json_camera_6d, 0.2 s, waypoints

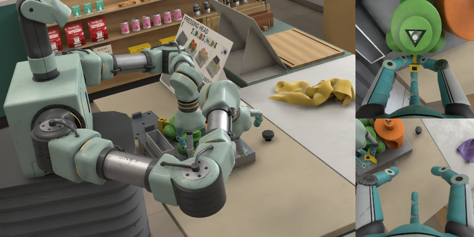R 172 42 1432, 32 37 87, 84 30 -44, 77, tips 0 -46 147, 41 24 147, -40 23 147. L 46 99 1612, 10 87 49, 91 -28 32, 19, tips 0 12 147, 10 -6 146, -24 -16 147. Base. Camera 950, -12 -87 -48
{"right": {"position": [0.172, 0.042, 1.432], "rotation": [0.426, -0.879, 0.213, 0.845, 0.303, -0.441], "gripper": 0.077, "thumb": [0.000, -0.046, 0.147], "index": [0.041, 0.024, 0.147], "middle": [-0.040, 0.023, 0.147]}, "left": {"position": [0.046, 0.099, 1.612], "rotation": [-0.410, -0.410, 0.815, 0.907, -0.277, 0.317], "gripper": 0.019, "thumb": [0.000, 0.012, 0.147], "index": [0.010, -0.006, 0.146], "middle": [-0.024, -0.016, 0.147]}, "base": [0.000, 0.000, 0.000]}

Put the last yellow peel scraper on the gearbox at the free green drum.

{"right": {"position": [0.172, 0.042, 1.432], "rotation": [0.426, -0.879, 0.213, 0.845, 0.303, -0.441], "gripper": 0.077, "thumb": [0.000, -0.046, 0.147], "index": [0.040, 0.023, 0.147], "middle": [-0.040, 0.023, 0.147]}, "left": {"position": [0.046, 0.100, 1.613], "rotation": [-0.410, -0.409, 0.815, 0.907, -0.278, 0.316], "gripper": 0.004, "thumb": [0.000, 0.007, 0.144], "index": [-0.003, 0.001, 0.139], "middle": [-0.017, -0.012, 0.145]}, "base": [0.000, 0.000, 0.000]}
